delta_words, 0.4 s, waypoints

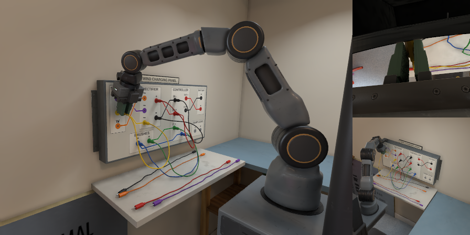R -194 84 717, -30 90 30, 69 -1 72, 12. Base. Camera 378, 0 15 99, 100 -3 0

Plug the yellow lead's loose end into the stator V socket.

R left 13 away 13 tipaway 0 close 12 B500500500
